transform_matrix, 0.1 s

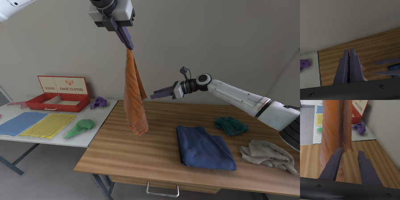R 668 27 1104, 29 85 -44, 95 -32 0, 40. L 659 143 1353, 73 -13 -67, -17 -99 0, 2. Base. Head 5 32. Camera 160 8 1386, 84 8 -53, 9 -100 0
right matrix: 0.143 0.947 0.288 0.668 0.415 -0.321 0.851 0.027 0.898 -0.002 -0.439 1.104; gripper: 0.040
left matrix: 0.659 -0.171 0.732 0.659 -0.117 -0.985 -0.126 0.143 0.743 -0.003 -0.669 1.353; gripper: 0.002
base: 0.000 0.000 0.000
head: 0.089 0.559

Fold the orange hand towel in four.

right matrix: 0.136 0.951 0.277 0.675 0.420 -0.309 0.853 0.046 0.897 0.001 -0.442 1.098
left matrix: 0.659 -0.170 0.733 0.658 -0.115 -0.985 -0.125 0.144 0.743 -0.002 -0.669 1.353; gripper: 0.000
